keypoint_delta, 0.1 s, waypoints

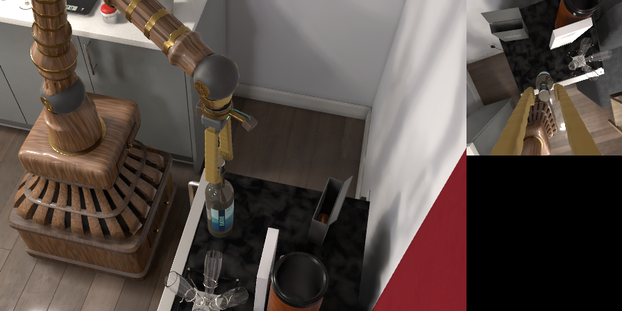R -30 1179 813, 0 100 0, -40 0 -92, 55. Camera 1516, 0 81 58, 100 -1 0

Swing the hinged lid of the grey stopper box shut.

R500492500500501500500501500
